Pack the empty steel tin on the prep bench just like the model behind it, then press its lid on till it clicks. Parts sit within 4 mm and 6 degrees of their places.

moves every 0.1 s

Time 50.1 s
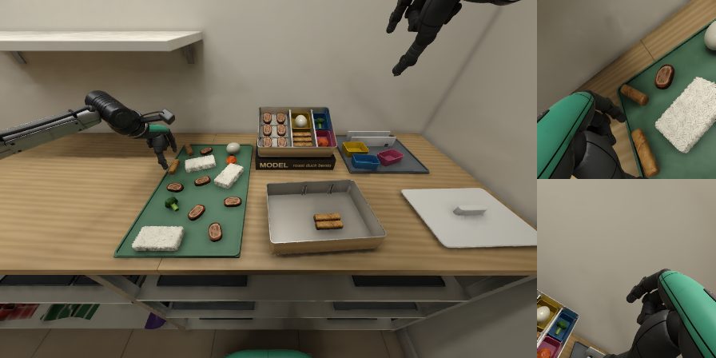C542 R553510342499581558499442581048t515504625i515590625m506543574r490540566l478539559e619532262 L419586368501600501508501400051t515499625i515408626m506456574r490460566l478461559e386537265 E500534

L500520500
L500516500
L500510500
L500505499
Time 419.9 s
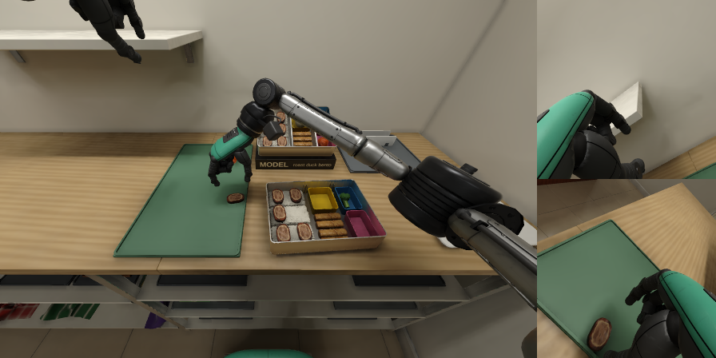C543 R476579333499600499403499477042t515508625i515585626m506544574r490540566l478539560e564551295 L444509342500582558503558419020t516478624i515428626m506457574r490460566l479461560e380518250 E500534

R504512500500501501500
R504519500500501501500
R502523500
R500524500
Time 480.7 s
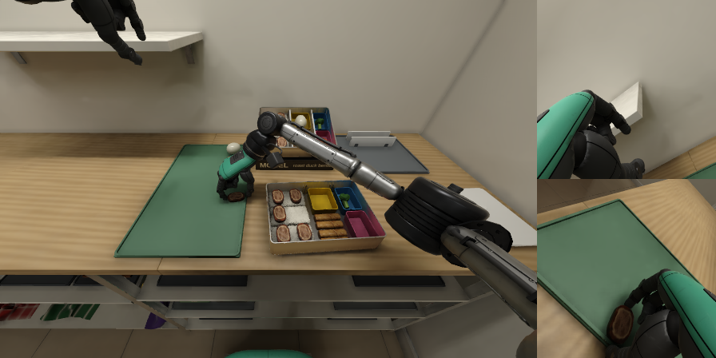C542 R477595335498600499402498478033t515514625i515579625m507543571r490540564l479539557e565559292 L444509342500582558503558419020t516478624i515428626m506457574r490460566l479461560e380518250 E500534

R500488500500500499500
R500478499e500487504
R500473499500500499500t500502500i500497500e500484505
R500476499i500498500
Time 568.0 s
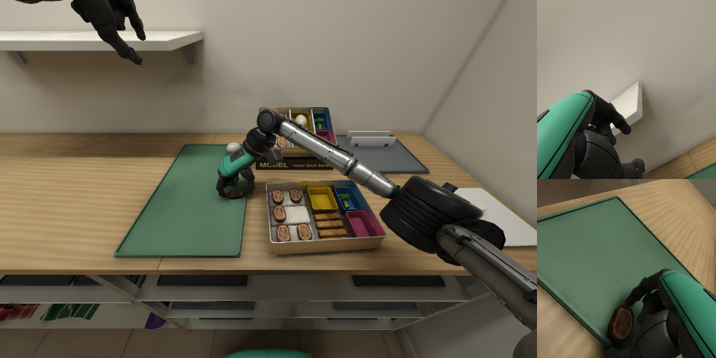C542 R477595337498600499402498478037t515511624i515584625m507544574r490540566l479539559e563559293 L444509342500582558503558419020t516478624i515428626m506457574r490460566l479461560e380518250 E500534

Rt500504500
Rt500503500i500494500
Rt500499500
Rt500498500
Ri501495500
Ri501495500
hold
Ri500495500
hold
Ri500495500
Rt500502500i501499500
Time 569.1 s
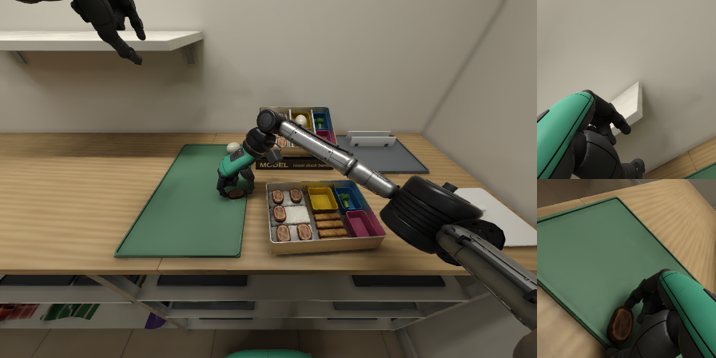C543 R477595337498600499402498478035t515512624i515580625m507544574r490540566l479539559e563559293 L444509342500582558503558419020t516478624i515428626m506457574r490460566l479461560e380518250 E500534

Rt500503500i501498500m500500499r500500499l500500499
Rm500500498r500501498
Rl500500498
Rm500500498r500500498
Ri500497500
Rr500500499
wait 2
R501496500
R501489500
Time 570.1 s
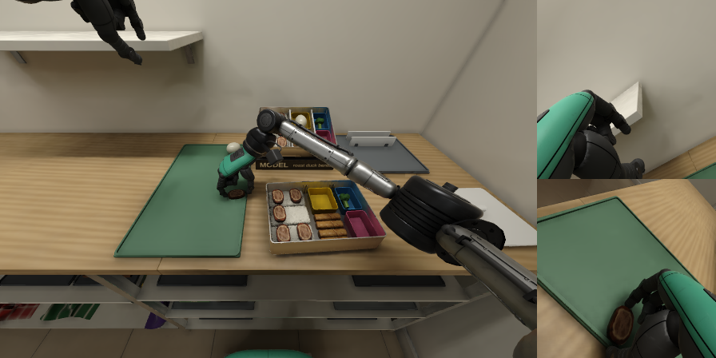C543 R477595337498600499402498478034t515513624i514579625m507544572r490540563l478539557e563559293 L444509342500582558503558419020t516478624i515428626m506457574r490460566l479461560e380518250 E500534

R500479500t500502500i500497500
R499473500500500499500e498484505
R499472500t500502500i500497500
R500482500t500501500i500499500m500500503r500500503l501500502
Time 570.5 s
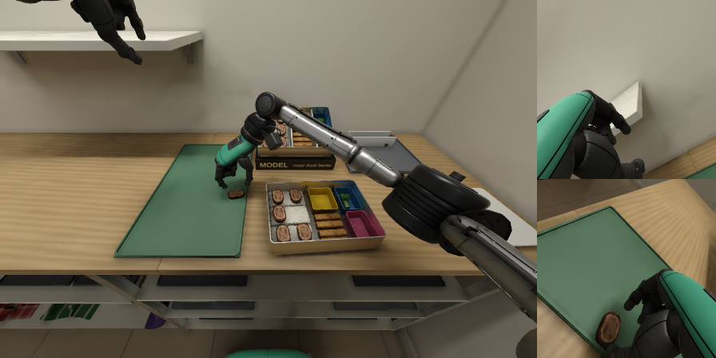C543 R477585337499600499402499478031t515515624i515576625m507544572r490540563l478539557e563554294 L444509342500581558503558419020t516478624i515428626m506457574r490460566l479461560e380518250 E500534

Rt500505500i500495500
R500499500i500495500r500500502
Rt500505500i500495500
Rt500504500i500495500
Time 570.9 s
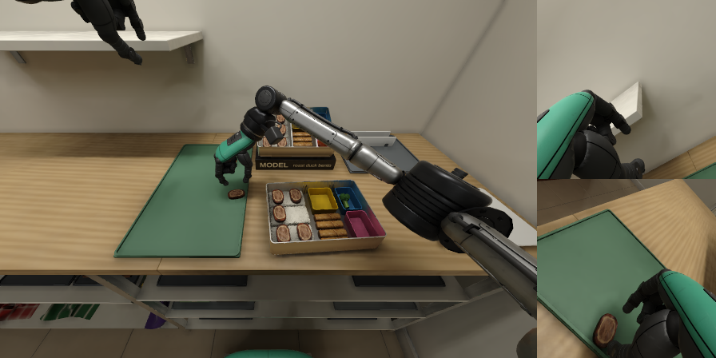C543 R477583337499600499402499478023t515519624i515571625m507544574r490540566l479539559e563553294 L444509342500582558503558419020t516478624i515428626m506457574r490460566l479461560e380518249 E500534

Rt500504500i500495500
Rt500504500i500495500
Rt500504500i501494500
R500498500t500505500i501494500
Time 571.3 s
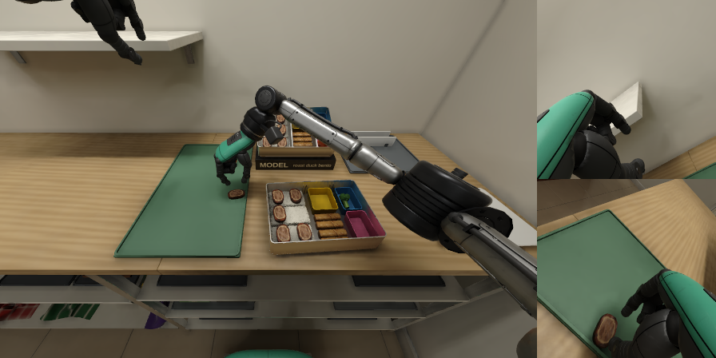C543 R477583337499600499402499478016t515524624i515566626m507544574r490540566l479539559e563553294 L444509342500582558503558419020t516478624i515428626m506457574r490460566l479461560e380518250 E500534

R500494500t500505500i501494500
R500489500t500505500i500495500
R500486499t500502500
R499490499t500495500i499510500
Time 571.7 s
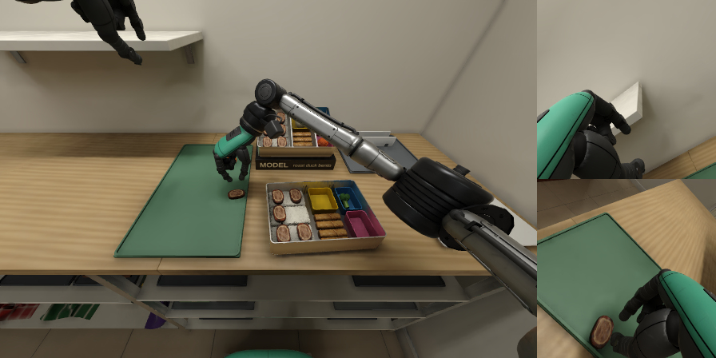C543 R477580337499600499402499478008t515529625i516559626m507544575r490540566l479539559e562551295 L444509342500582558503558419020t516478624i515428626m506457574r490460566l479461560e380518250 E500534

R497498500500499500500t499489500i499517500
R497502501500498500500t500484500i500521500
Rt500484500i500518500
R500500500
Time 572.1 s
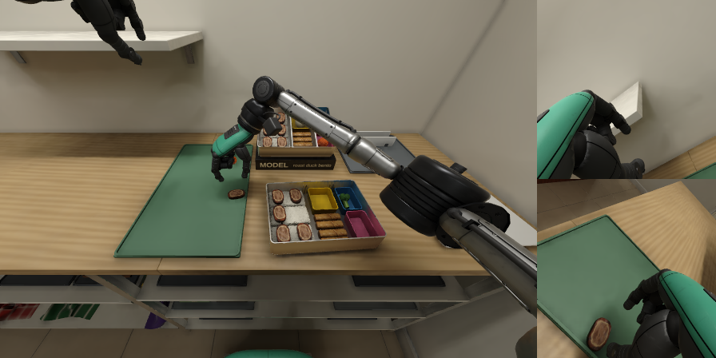C543 R476579337499600499403499476033t515514625i515580626m507544575r490540566l479539559e561551295 L444509342500582558503558419020t516478624i515428626m506457574r490460566l479461560e380518250 E500534

hold
hold
hold
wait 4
R503506500500501500500
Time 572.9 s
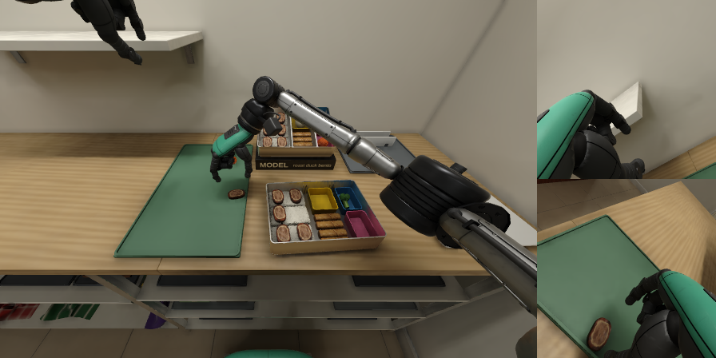C543 R476579337499600499403499476041t515508625i515585626m507544575r490540566l479539559e561551295 L444509342500582558503558419020t516478624i515428626m506457574r490460566l479461560e380518250 E500534

R505513500500501501500
R504520500
R502522500
R500524499
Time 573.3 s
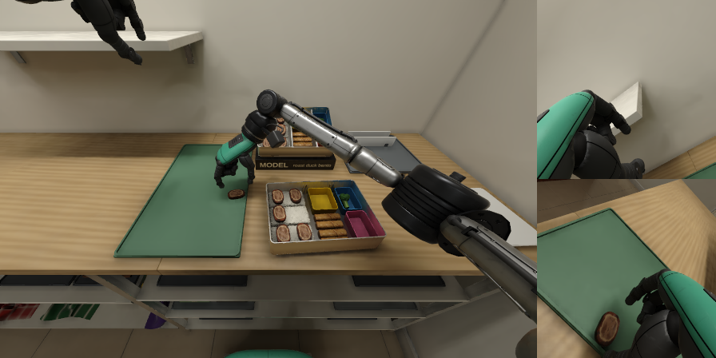C543 R477587337498600499403498477041t515508625i515585626m507544575r490540566l479539559e563555294 L444509342500582558503558419020t516478624i515428626m506457574r490460566l479461560e380518250 E500534

R499523499
R500519500
R500513500
R500506500
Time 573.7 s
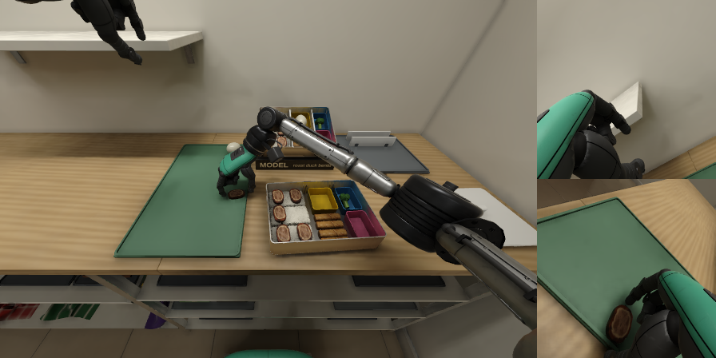C543 R477594337498600499403498477041t515508625i515585626m507544575r490540566l479539559e563559293 L444509342500582558503558419020t516478624i515428626m506457574r490460566l479461560e380518250 E500534

hold
hold
Rt500505500i500496500
hold
Rt500505500
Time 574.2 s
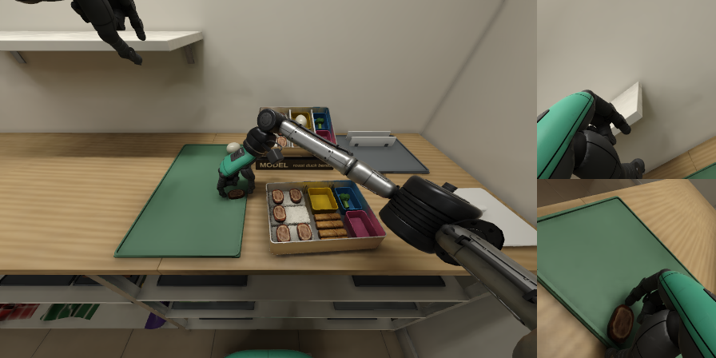C543 R477595337498600499403498477038t515511625i515584626m507544575r490540566l479539559e563559293 L444509342500582558503558419020t516478624i515428626m506457574r490460566l479461560e380518250 E500534

Rt500504500i500496500
Ri500496500
Rt500503500i500496500
Rt500498500i500496500
Ri500496500
R500501500i500495500
hold
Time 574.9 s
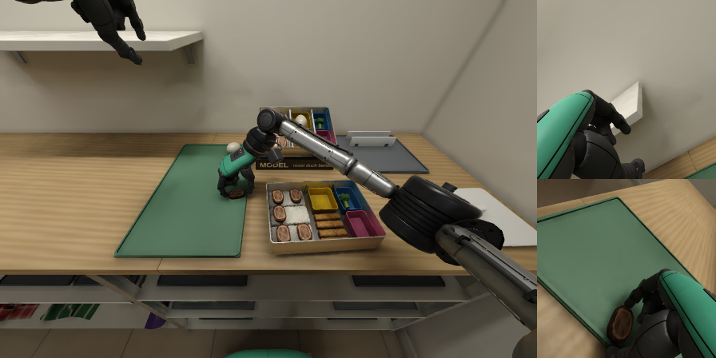C542 R477595337498600499403498477035t515512625i515580626m507544575r490540566l479539559e563559293 L444509342500582558503558419020t516478624i515428626m506457574r490460566l479461560e380518250 E500534

Ri500495500
Ri500494500
hold
Ri501494500
Rt500502499i501496499m500500499r500500499
Rt500502500m500500498r500500498l500500499
Rt500503500
Rm500500498l500500498
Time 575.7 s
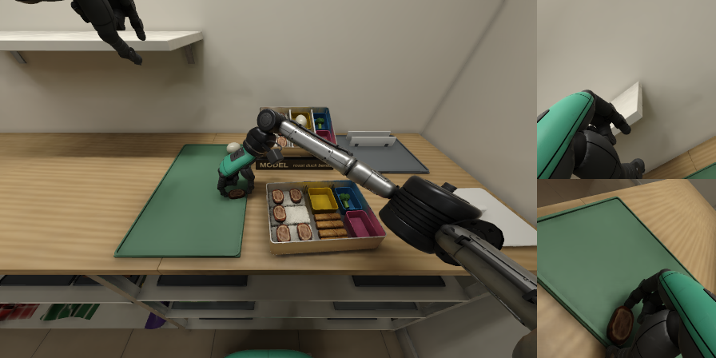C542 R477595337498600499403498477033t515514624i515579625m507544573r490540564l479539558e563559293 L444509342500582558503558419020t516478624i515428626m506457574r490460566l479461560e380518250 E500534

Rr500500499
Rt500501500
hold
R501497500
R501492500
R501483500t500501500m500500499
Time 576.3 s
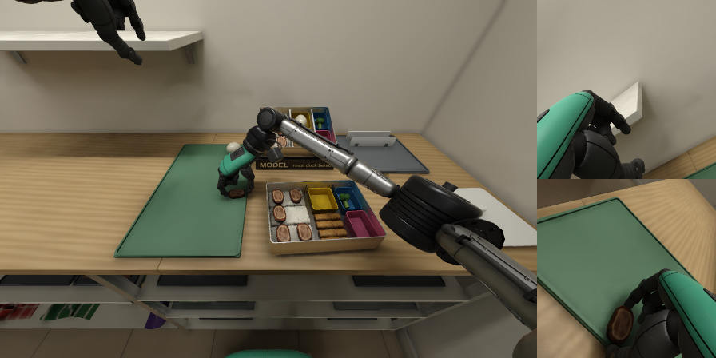C543 R477594337498600499403498477032t515514624i515578625m507544572r490540564l479539557e563558293 L444509342500582558503558419020t516478624i515428626m506457574r490460566l479461560e380518250 E500534

R500475500500500499500e500486504
R500476500t500501500i500497500e500485504
Rt500502500i500498500
Rt500501500i500501500m500500503r500500502l500500502
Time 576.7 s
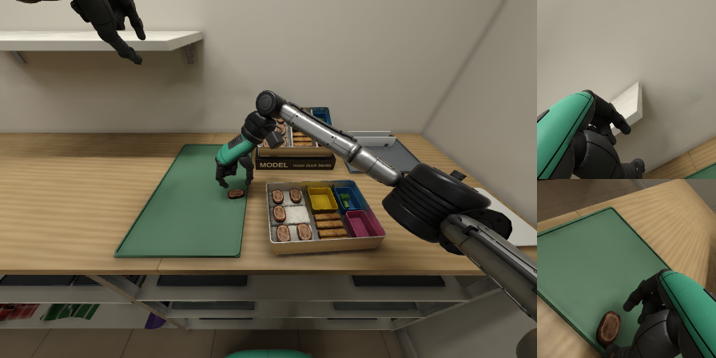C542 R477586337499600499403499477029t515515624i515574625m507544571r490540564l479539557e563554294 L444509342500581558503558419020t516478624i515428626m506457574r490460566l479461560e380518250 E500534

R500500500t500505500i500496500
Rt500505500r500500502
Rt500505500
Rt500505500i500496500
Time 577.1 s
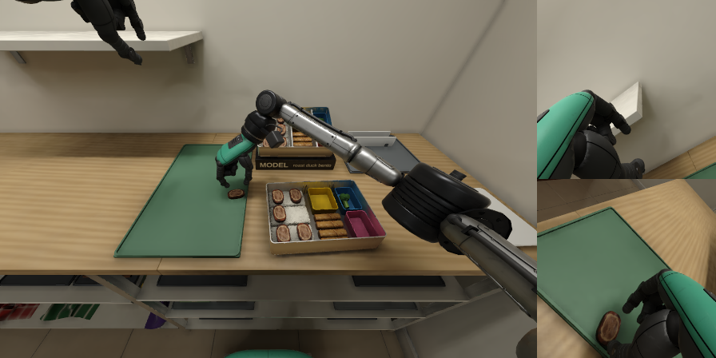C543 R477586337499600499403499477023t515520625i515571625m507544574r490540566l478539559e563554294 L444509342500582558503558419020t516478624i515428626m506457574r490460566l479461560e380518250 E500534

Rt500505500i500496500
R500498500
R500494500t500505500i500496500
R500489500t500505500i500496500
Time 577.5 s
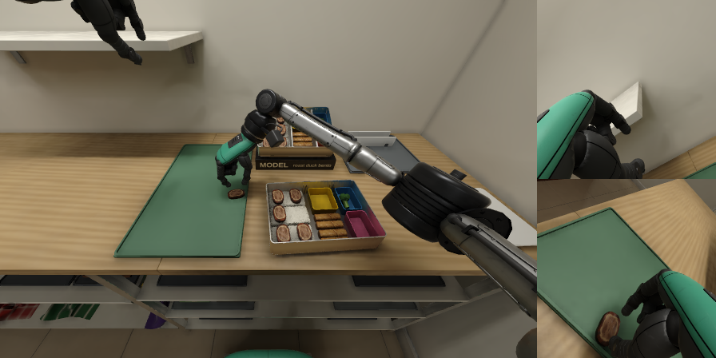C543 R477585337499600499403499477016t516525625i515567625m507544574r490540566l478539559e563553294 L444509342500582558503558419020t516478624i515428626m506457574r490460566l479461560e380518250 E500534

R500485499i500496500
R499484499t500495500i500506500
R497490500500498500500t499488500i499513500
R496497501t499483500i499518500
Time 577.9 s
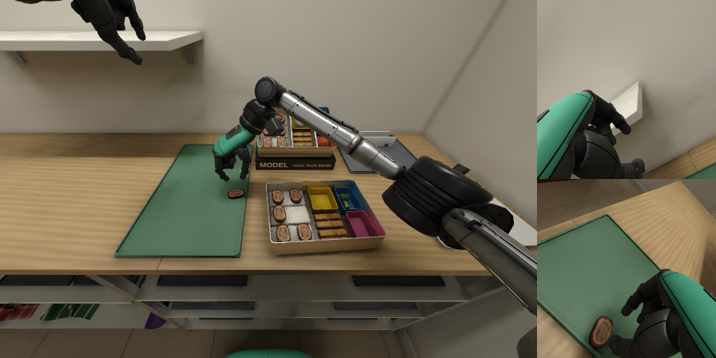C542 R477579337499600499403499476019t515523625i515570625m507544574r490540566l478539559e561551295 L444509342500582558503558419020t516478624i515428626m506457574r490460566l479461560e380518250 E500534

R497500500t500485500i500515500
hold
hold
hold
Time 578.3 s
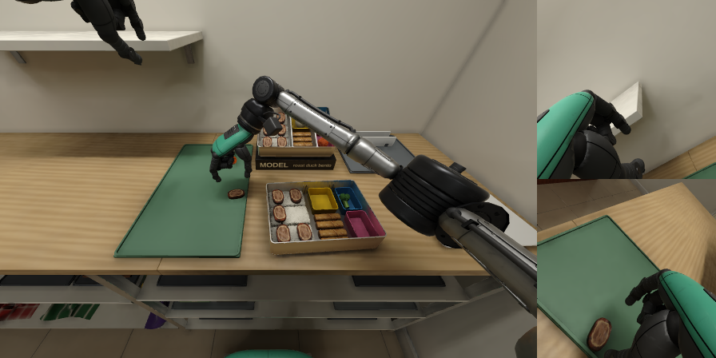C543 R476579337499600499403499476041t515509625i515585625m507544574r490540566l478539559e561551295 L444509342500582558503558419020t516478624i515428626m506457574r490460566l479461560e380518250 E500534

R502506500
R504513500500500501500
R504519500
R502522500
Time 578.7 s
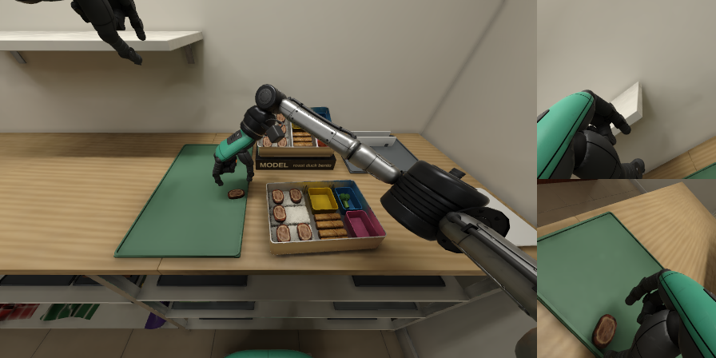C543 R477584337498600498403498476042t515508625i515585625m507544574r490540566l478539559e562553294 L444509342500582558503558419020t516478624i515428626m506457574r490460566l479461560e380518250 E500534

R500524500
R500524500
R500519500
R500513500
